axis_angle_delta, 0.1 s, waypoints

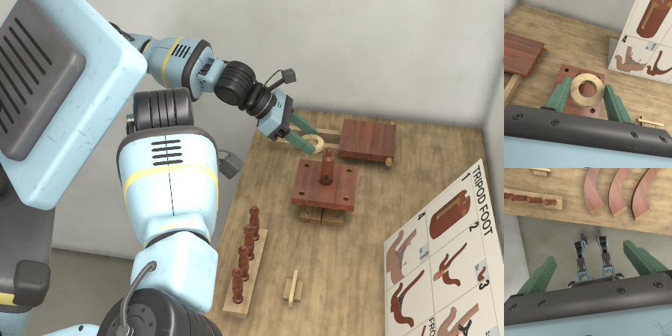R 363 -39 359, 0 0 -100, 0 -100 0, 110. L 665 343 204, 75 -23 -63, -30 -95 -1, 52. Base. Camera 371 -685 1018, 12 76 -64, 99 -16 0

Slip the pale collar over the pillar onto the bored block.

right position: 0.0 0.0 0.0
left position: 2.6 -0.2 0.5; rotation: 0.00 0.00 1.00 8.7; gripper: 4.2
base: 0.0 0.0 0.0
